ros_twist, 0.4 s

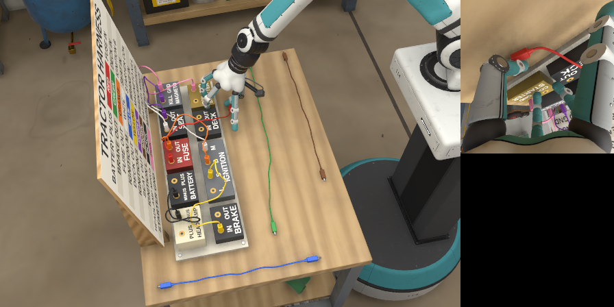R 657 -190 39, 47 0 -88, 88 0 47, 60, tips 0 -37 146, 111 -36 131, 23 31 146, -22 31 147, -113 -36 129. Base. Camera 731 747 1171, -6 -55 -84, -98 18 -5

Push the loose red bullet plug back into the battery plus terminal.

twist: {linear: {x: -0.038, y: 0.007, z: 0.004}, angular: {x: 0.00, y: 0.00, z: 0.00}}
gripper: {position: 0.061}
thumb: {thumb_x: 0.000, thumb_y: 0.000, thumb_z: 0.000}
index: {index_x: 0.000, index_y: 0.000, index_z: 0.000}
middle: {middle_x: 0.000, middle_y: 0.000, middle_z: 0.000}
ring: {ring_x: 0.000, ring_y: 0.000, ring_z: 0.000}
little: {little_x: 0.000, little_y: 0.000, little_z: 0.000}
cmd_vel: {linear: {x: 0.000, y: 0.000}, angular: {z: 0.000}}
